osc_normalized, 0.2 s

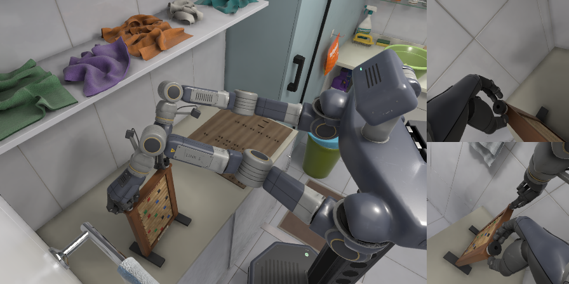R 624 -27 1142, -1 0 -100, 25 97 0, 33, tips 15 23 124, 24 71 125, 7 71 126, -10 39 60, -22 41 54. L 691 151 1142, 0 0 -100, -71 -71 0, 33, tips 15 -23 125, 24 -71 125, 6 -71 125, -10 -41 60, -21 -39 55. Base. Camera 377 571 1852, 9 -70 -70, -99 -14 0

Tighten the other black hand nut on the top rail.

[0.000, 0.005, -0.002, 0.000, 0.002, 0.036, 0.31, 0.000, 0.000, 0.000, 0.000, 0.000, 0.000, 0.000, 0.000, 0.000, 0.000, -0.007, 0.000, 0.001, -0.009, 0.011, -0.005, 0.003, 0.000, 0.001, 0.005, 0.039, 0.30, 0.000, 0.000, 0.000, 0.000, 0.000, 0.000, 0.000, 0.000, 0.000, 0.000, 0.004, 0.031, -0.003, -0.003, 0.017, 0.000, 0.000, 0.000]
